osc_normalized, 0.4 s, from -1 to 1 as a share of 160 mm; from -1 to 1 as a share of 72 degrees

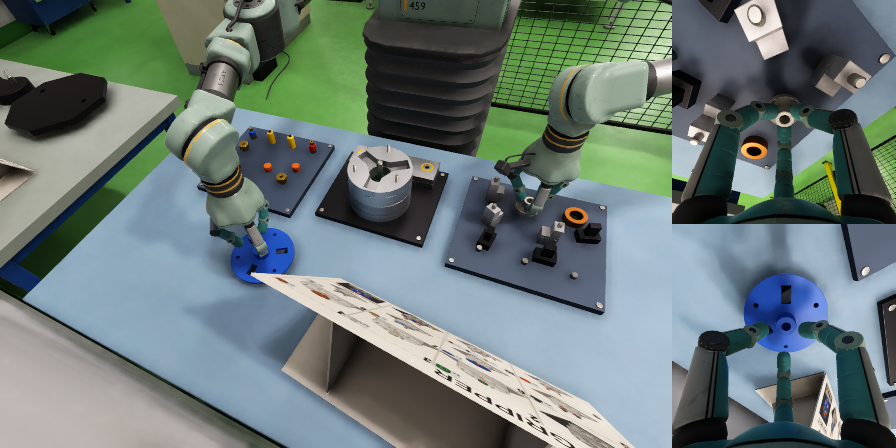R 678 -175 62, 0 0 -100, -49 87 0, 39, tips 0 -28 147, 24 14 147, -24 14 147. L 387 285 27, 0 0 -100, -43 -90 0, 16, tips 0 17 145, 13 -8 145, -14 -8 145. Base. Camera 937 171 590, -52 -32 -79, -41 91 -10

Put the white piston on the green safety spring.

[0.000, 0.000, 0.000, 0.000, 0.000, 0.000, 0.44, 0.000, 0.000, 0.000, 0.000, 0.000, 0.000, 0.000, 0.000, 0.000, 0.014, -0.058, 0.269, -0.001, 0.001, 0.007, 0.98, 0.000, 0.000, 0.000, 0.000, 0.000, 0.000, 0.000, 0.000, 0.000, 0.000, 0.000, 0.000]
